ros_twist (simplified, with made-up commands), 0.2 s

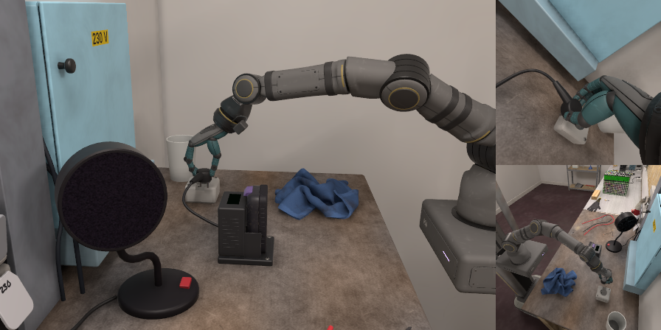R 687 -26 89, -1 -2 -100, 100 -7 -1, 24, tips 15 21 104, 17 58 105, 3 57 105. Camera 506 999 447, 7 -95 -31, -100 -8 1

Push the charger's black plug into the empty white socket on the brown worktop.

twist: {linear: {x: 0.035, y: -0.127, z: -0.001}, angular: {x: 0.04, y: 0.02, z: 0.42}}
gripper: {position: 0.009}
thumb: {thumb_x: 0.000, thumb_y: 0.000, thumb_z: 0.000}
index: {index_x: 0.000, index_y: 0.000, index_z: 0.000}
middle: {middle_x: 0.000, middle_y: 0.000, middle_z: 0.000}
